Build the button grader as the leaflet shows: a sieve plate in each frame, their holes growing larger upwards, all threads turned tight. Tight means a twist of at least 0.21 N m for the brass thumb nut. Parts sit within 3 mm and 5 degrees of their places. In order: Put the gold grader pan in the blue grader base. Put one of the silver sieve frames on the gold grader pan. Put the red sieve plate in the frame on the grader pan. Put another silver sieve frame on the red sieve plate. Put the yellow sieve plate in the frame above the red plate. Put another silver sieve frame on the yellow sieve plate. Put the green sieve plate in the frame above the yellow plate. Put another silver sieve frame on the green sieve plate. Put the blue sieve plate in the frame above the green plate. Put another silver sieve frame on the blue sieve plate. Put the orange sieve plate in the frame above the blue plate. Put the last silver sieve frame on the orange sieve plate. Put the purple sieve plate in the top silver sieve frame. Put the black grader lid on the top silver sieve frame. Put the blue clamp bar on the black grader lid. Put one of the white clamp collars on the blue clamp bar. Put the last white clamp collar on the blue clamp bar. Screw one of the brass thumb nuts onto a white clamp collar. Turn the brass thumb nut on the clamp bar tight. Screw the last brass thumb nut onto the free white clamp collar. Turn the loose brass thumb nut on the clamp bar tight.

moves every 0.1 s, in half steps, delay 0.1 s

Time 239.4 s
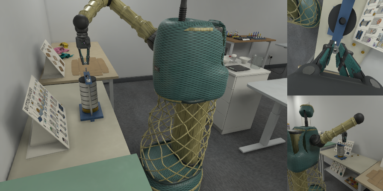C526 R414591552500600500406500467017e435501666

R503520500
R502516501
hold
hold
hold
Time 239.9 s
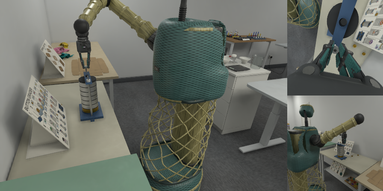C526 R414596551500600500406500467017e433502664

R500500500
R500502500
R500510500
R501520498
R501526498
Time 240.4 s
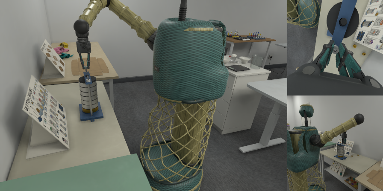C526 R414597551500600500406500467017e433503664

R501526498
R500522500
R500516500
R501510498
hold
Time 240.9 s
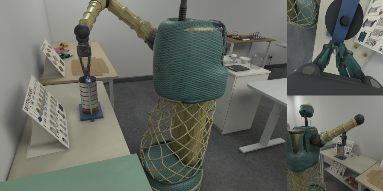C526 R414604551500600500406500467017e431505663

hold
hold
R500500500500500500525
hold
hold
hold
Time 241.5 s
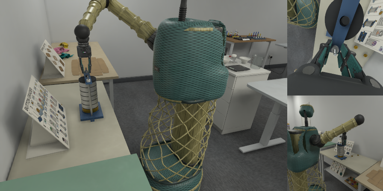C526 R414604551500600500406500467042e431505663

hold
hold
R500474500500502500500
R496450499
R470440495500504500500
R441450489500506500500
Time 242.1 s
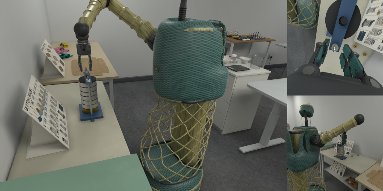C526 R413598551500600500405500468042e433503664

R417494487500506500500
R407540486500506500500
R408568488502506501500
R413576489502508501500
R418580491499508502500
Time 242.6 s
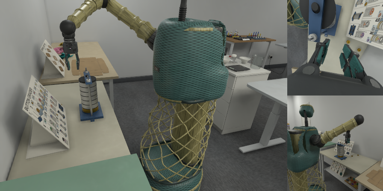C526 R393600548501600500404501473042e428505657

R424584488499506502500
R430592490500506503500
R437598491500506503500
R447602492
R457606495
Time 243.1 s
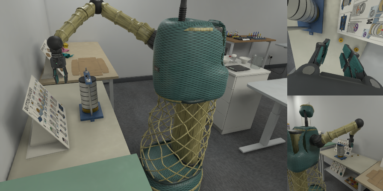C526 R373623545501600500402501479042e417516646

R469610497499502502500
R479608498
R491588498500502503500
R500560497
R503530500
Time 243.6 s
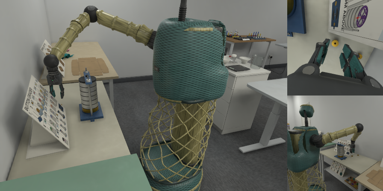C526 R364651544500600501402501481042e409531635

R503510500
hold
hold
R500514500500500500506
R500530503
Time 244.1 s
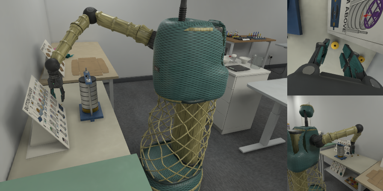C526 R365654544500600500402500481042e409531635

R500544503
R499546502
R500538500
R500526500
R503514500
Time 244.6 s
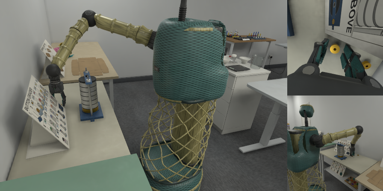C526 R364665545500600500402500481048e406537633

hold
hold
hold
R500498500500500500460
R500498500500500500460
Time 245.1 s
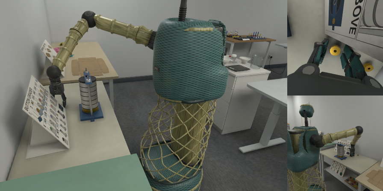C526 R365666545500600500402500481048e406537633

R501498498500500500460
R501498498500500500473
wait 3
R501496498
R501484498500498500500
R500464500500494500500
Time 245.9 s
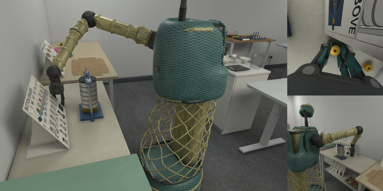C526 R364666545500600500402500481025e406537633

R500436500500484500500
R501408498500474500500
R503392497500468500500e522452527
R511390493500464500500e523452525
R522392487501462498500
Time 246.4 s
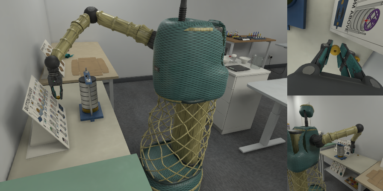C526 R365647545499600500407499464025e410529639

R532394480501464498500
R546402473501464498500
R555408466500462500500
R564416462500452500500
R569422459501436498500
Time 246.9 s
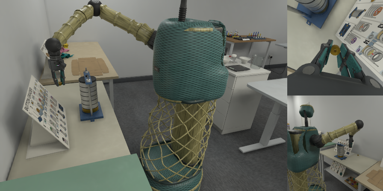C526 R376617538499600500427499431025e417516643

R572430459501422498500
R572438459500414497500
R572448459500412497500
R569452459498410499500
R570454457500410500500
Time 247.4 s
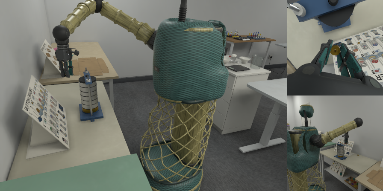C526 R395601528500600500493500400025e418511641

R573456457500412500500
R577454455498414499500
R583452452500416497500
R581458454501424498500
R573472457500432500500
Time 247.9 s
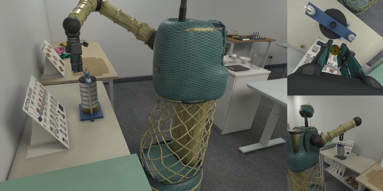C526 R416588516500600500567500426025e418508633

R553490469498438499500
R530512483498436499500
R512520495498450499500
R504512498498476499500
R501502498
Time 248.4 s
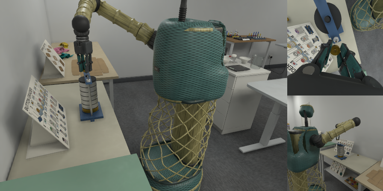C526 R425588511500600500595500470025e415511629

hold
hold
hold
hold
R504510514
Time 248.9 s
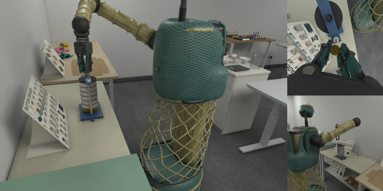C526 R425588510500600499595500470025e415511629

R506520526
R505524522
R504524508
R501522498503500500500
R501518498
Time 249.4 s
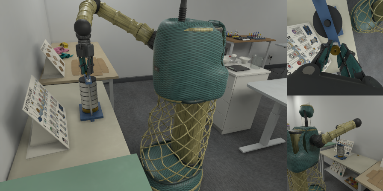C526 R426593514500600499595500470025e415514632

hold
hold
hold
R501508498
R501514498
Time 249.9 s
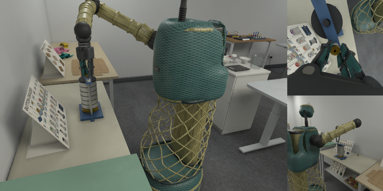C526 R426596514500600500595500470025e414515631

R500516500
R500512500
R500508500
hold
hold
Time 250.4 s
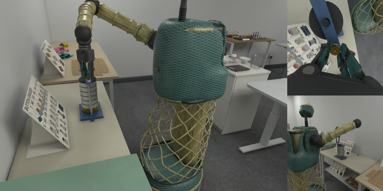C526 R426599514500600500595500470025e414516631

R500502500500544500500
R500502500500586500500
R500502500500604500500
R500502500500606500500
R500502500502606501500
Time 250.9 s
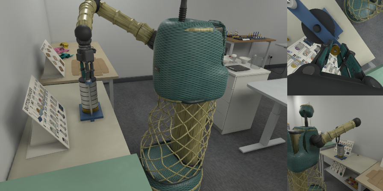C526 R426599514500600500569500428025e416511630

R500500500503606500500
R500500500501608498500
R499500502502608501500
R499500502502610501500e527450481
R499500502503612500500
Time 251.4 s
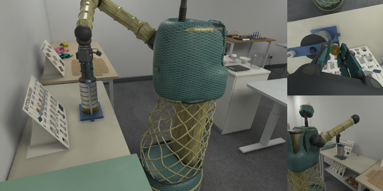C526 R427599514500600499478499402025e420501628

R499500502503610500500
R499500502503610500500
R499500502503612500500
R499500502503612500500e541444470
R499500502503610500500
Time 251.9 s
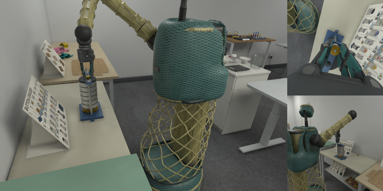C526 R427599514500600499402500478025e431486621

R497498500503610500500
R497498500503610500500e550440456
R497498500503612500500
R497498500502612501500
R497498500502610501500e563444444
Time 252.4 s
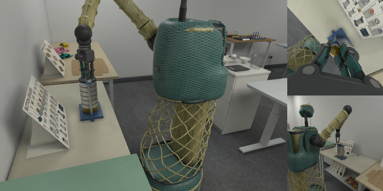C526 R427599514501600499424501565025e441474612

R496498502503610500500
R496496502503612500500
R496496502502610501500e576450428
R496496502503610503500
R496496502503612503500
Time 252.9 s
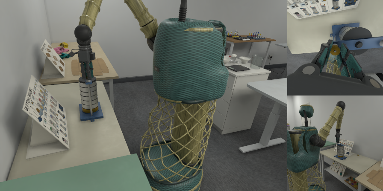C526 R427600514501600499515501599025e457461598

R496496502503612503500
R495496503504608501500e568476432
R494496500503606500500e541488458
R493496502502606501500e516494485
R494496500502606501500e505498494
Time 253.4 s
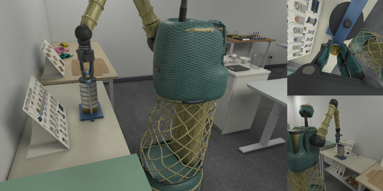C526 R427600514501600499592500539025e473454582

R494496500503582500500e503498497
R494496500502540501500
hold
hold
R494496500500500500513
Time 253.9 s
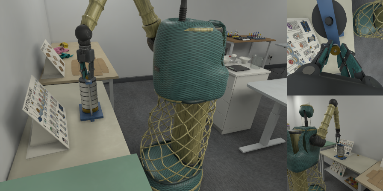C526 R427600514500600500599500483025e473454581

hold
hold
hold
R503500500502492501500
R503500500502454501500
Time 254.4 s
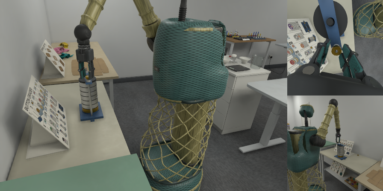C526 R426599514501600500598499483038e473454581

R501500498500416500500
R499500502498396499500
R499500502498394499500
R503502500500394500500
R503500497500394500500
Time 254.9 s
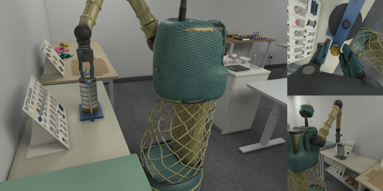C526 R426599514500600500586500552038e460459595

R501500498500392500500e437546559
R500502500498394499500
R503502500498394499500
R501500498500394500500
R500500500500394500500e451550542
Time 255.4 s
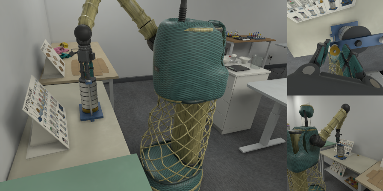C526 R426599514500600500493500600038e440475613

R501500498498394499500
R503500500498394499500
R500502500498394499500
R501502498500394500500
R501500498500394500500
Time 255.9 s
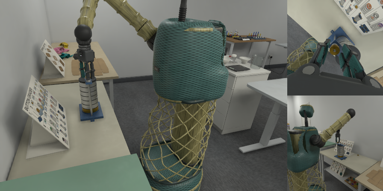C526 R426599514500600500413500549038e428489622

R501500498498394499500
R501500498498394499500e473542519
R500500500498392499500
R501500498500392500500
R503502500500394500500
